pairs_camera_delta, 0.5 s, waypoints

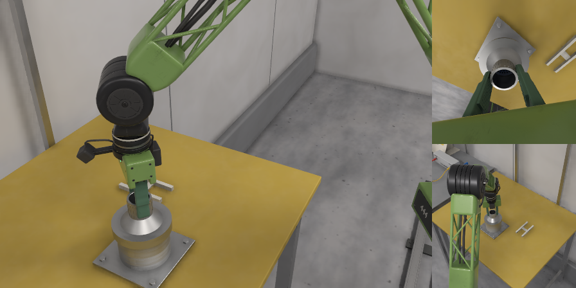R -144 116 840, -1 83 55, -38 -51 77, 45. Camera 692, 1 -83 -55

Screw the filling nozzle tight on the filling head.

position x=+0 y=+0 z=+0 rotation rx=+0.0 ry=-0.4 rz=-0.2 grip=+15
